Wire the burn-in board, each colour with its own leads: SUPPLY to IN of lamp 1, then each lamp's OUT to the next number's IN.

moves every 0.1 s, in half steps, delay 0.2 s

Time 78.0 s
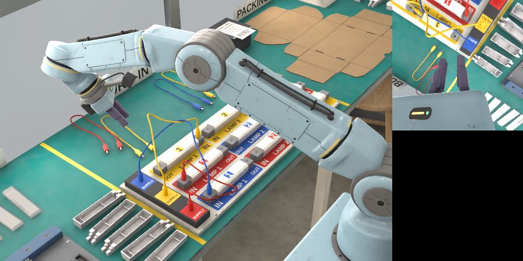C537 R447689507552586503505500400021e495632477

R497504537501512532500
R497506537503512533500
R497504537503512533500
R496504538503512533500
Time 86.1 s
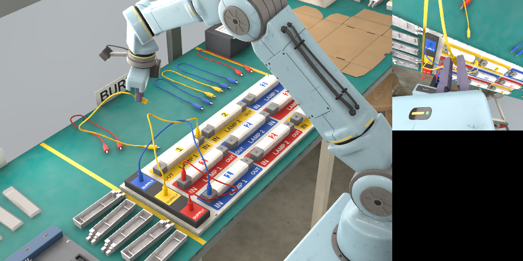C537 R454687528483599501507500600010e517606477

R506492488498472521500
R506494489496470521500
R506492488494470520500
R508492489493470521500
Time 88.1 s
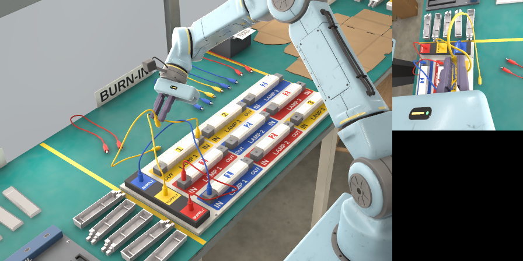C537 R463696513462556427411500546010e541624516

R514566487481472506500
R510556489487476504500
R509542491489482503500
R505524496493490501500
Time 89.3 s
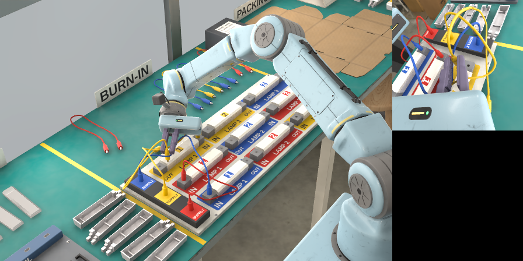C537 R467717510484538409401500517010e534651526

R481510501
R488508501
R493508501
R497508501
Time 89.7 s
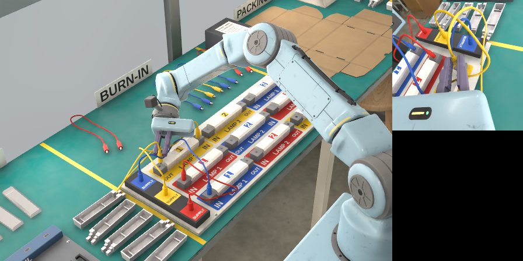C537 R462719510485538409401501517010e530655525

R500508500
R500512500
R500516500
R500518500
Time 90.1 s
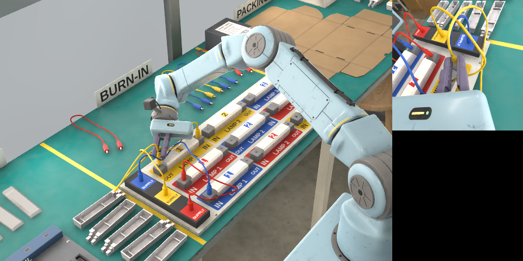C537 R462721510485538409401500517010e530656525

R500520500503500499500
R500520500503500499500
R500514500
hold
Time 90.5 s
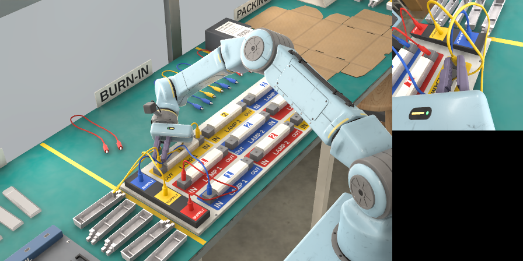C537 R462723510485538409401501517010e529658525

hold
R500508500
R500500500503500499510
hold
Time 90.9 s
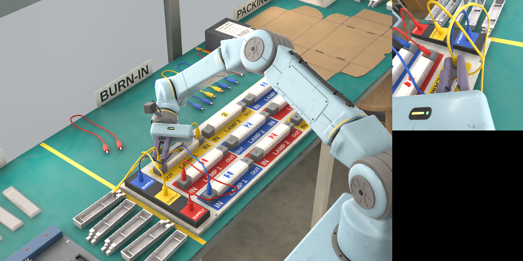C537 R462723510485538409401501517010e529659525

hold
hold
hold
hold
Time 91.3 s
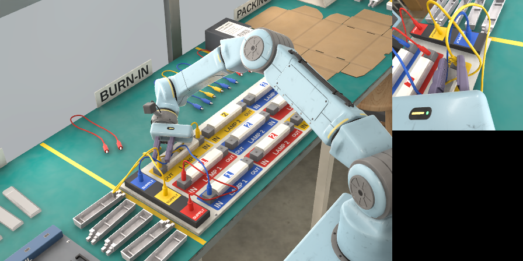C537 R462723510485538409401501517020e529658525

R503482524504500500500
R503462547509500500500
R502448544522500498500
R497446523531500493500e504430479
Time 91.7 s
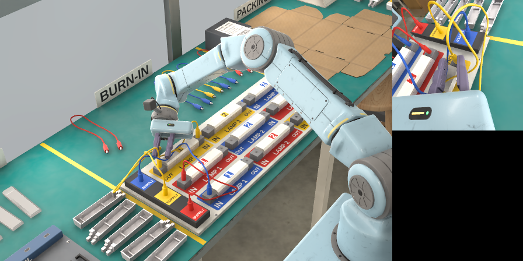C537 R462720514485541410401500517020e529657525

R494442511535500494500
R495448509537500494500
R495450506535498494500
R495448506535498494500
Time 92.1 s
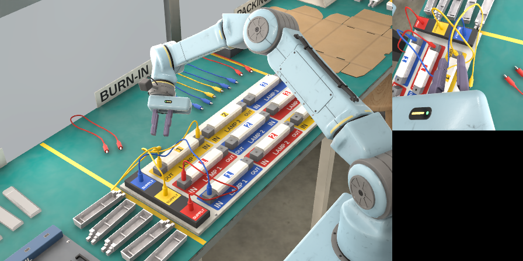C537 R462708519486561422402500517020e530644521

R496450507536500492500
R496450507538500493500
R495462509535500494500
R494476508535500494500
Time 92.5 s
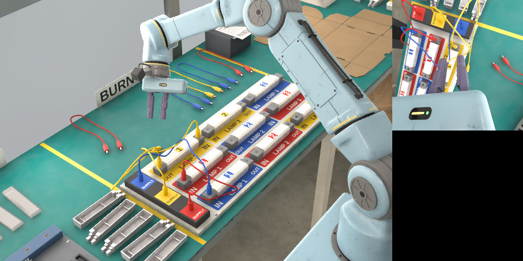C537 R461696521491583445401500517020e529623508

R494506508536500492500
R495534509536500492500
R497552510537500494500
R497558510537500494500
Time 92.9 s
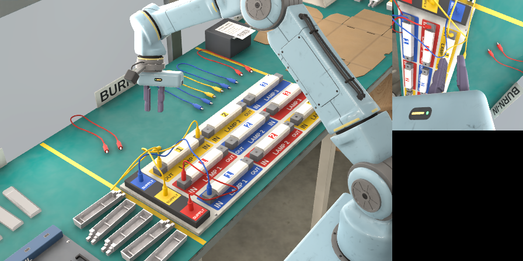C537 R460695522495594466401500517020e527617501

R495558509535500494500e473500474
R495560509536500492500e467504472
R497558510538500493500
R495556509538500493500
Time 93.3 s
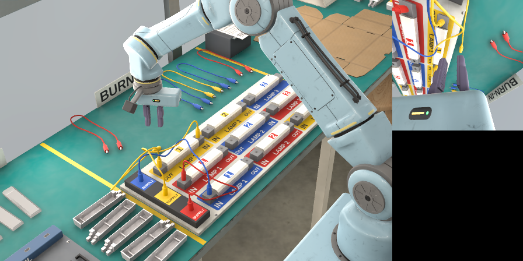C537 R459707525499600492401500517020e521616495

R495558509538500493500
R495556509535500494500
R496544507530500495500
R499532506522500496500
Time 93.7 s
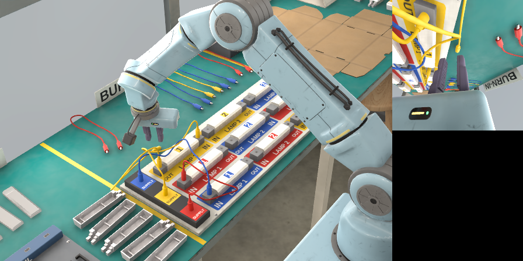C537 R458720527503598520401500516020e511618487

R501518503513500498500
R500506500505502498500
hold
R498502499500500500500
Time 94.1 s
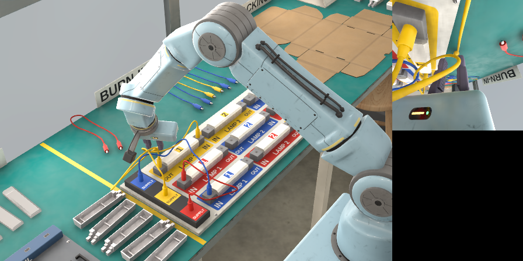C537 R457726528505594533401500517020e503622479

hold
hold
hold
R501502507493510501500
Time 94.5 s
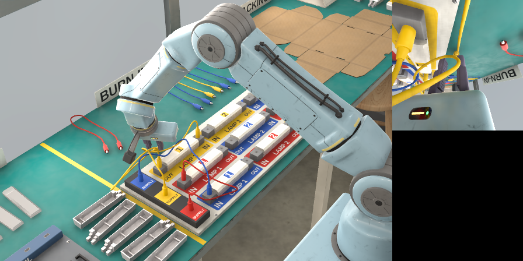C537 R457726528506594534401500517020e503622479

R502504513487522502500
R504508518487524504500
R502510517487524504500
R502512517487526504500
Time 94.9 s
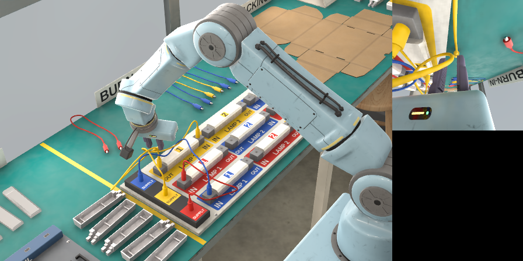C537 R458727530508596526404500529020e504624483

R501516516488524505500
R501518512491516504500
R499520506496510503500
R501518503
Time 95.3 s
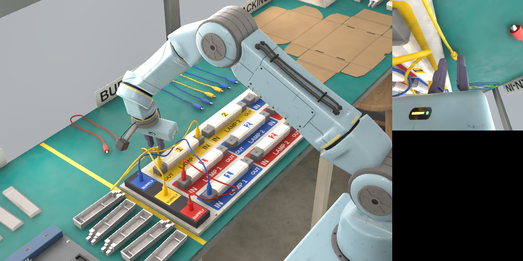C537 R458730533508598517410500544020e505628488

R500512500
R500506500
R500508500
hold
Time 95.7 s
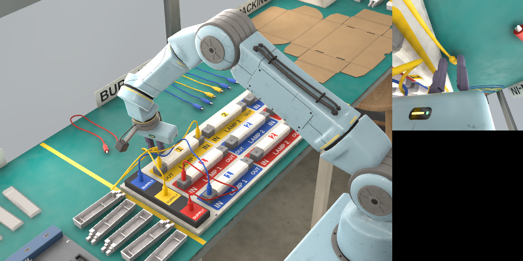C537 R458732534508598516412500547020e504630490

R500508500499500502480
hold
R500508500500500500500
hold
hold
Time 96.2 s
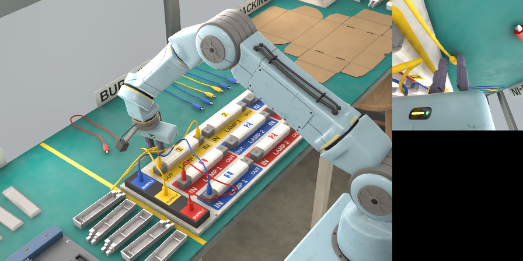C537 R458732534508599515412500547018e505630491

hold
hold
hold
R504472505496500503500
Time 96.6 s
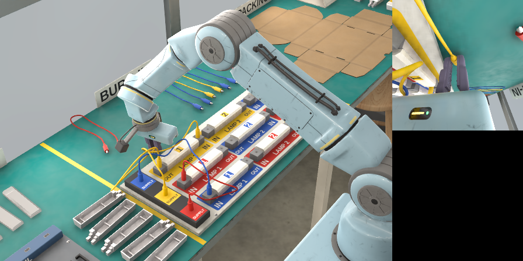C537 R458733534509598515412500547010e504631490

R510438507493502505500
R519412508486504509500e558446519
R525404509480506512500
R529398513476508515500
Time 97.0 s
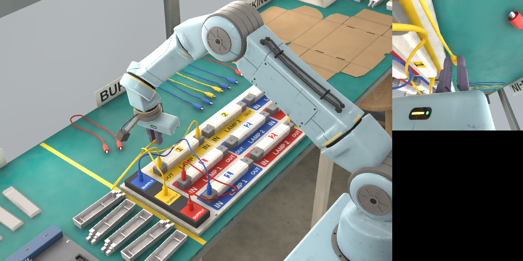C537 R459724534506599512412500548010e508626491

R529400513475508514500
R531410514474508516500
R535424516472510519500
R538448518471510521500
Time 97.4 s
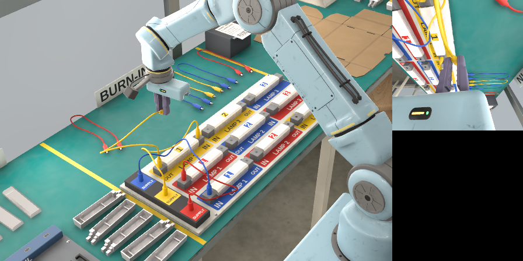C537 R466702537496600494415500553010e523615496

R538476518469510520500
R538492518468510522500
R540494519470510523500
R540494519473510522500
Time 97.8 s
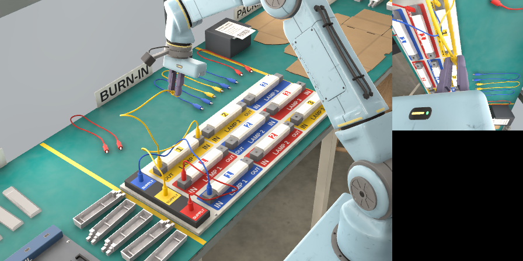C537 R474693541480594473420500560010e536612503

R538496518472512524500
R540496519473512526500
R540498519474510525500
R539498520474510525500e563530540
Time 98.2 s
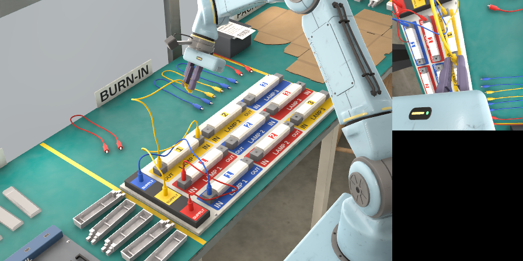C537 R482692545462581456425500566010e549614512

R539508520475510525500e565538541
R539538520475510525500
R532566517479510523500
R528586515483508520500
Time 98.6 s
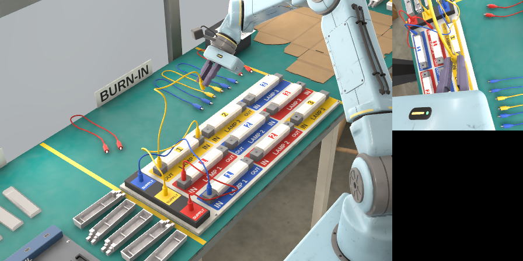C537 R491693549444563446430500572010e563621520

R526594511484506517500
R518582509489506512500
R512562506494504508500
R507532504497502505500
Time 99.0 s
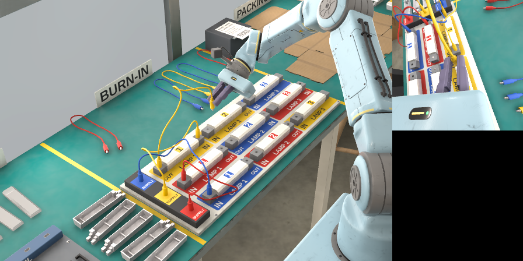C537 R497712552433546442434500575010e571638531

hold
R500500500
hold
hold
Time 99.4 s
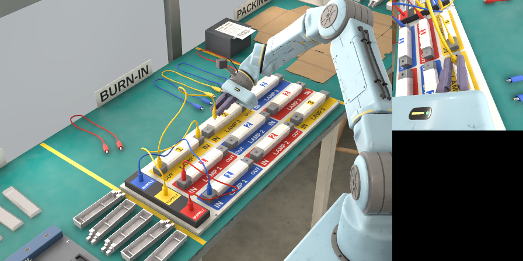C537 R498718553431543442435499576010e573645534

R490504488
R480508478
R476508476
R481508481
R489508490
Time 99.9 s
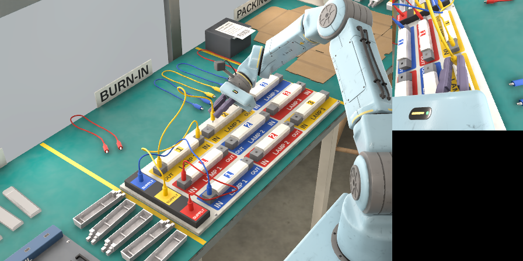C537 R495719550431543442435500576010e572645533

R496508495
R499506497
R500508500
R502512501
